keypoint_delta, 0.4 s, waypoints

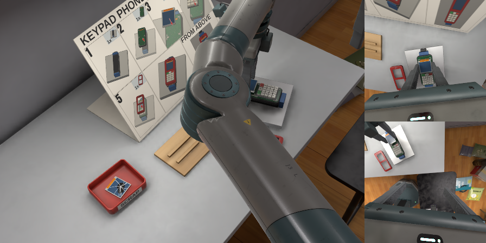R 403 632 753, 0 100 0, 80 0 59, 128. L 131 804 770, 0 100 0, 35 0 94, 41. Camera 1673, -4 78 62, 100 5 0

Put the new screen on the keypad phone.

R500500500500500500500500500 L500511500497499491504499510
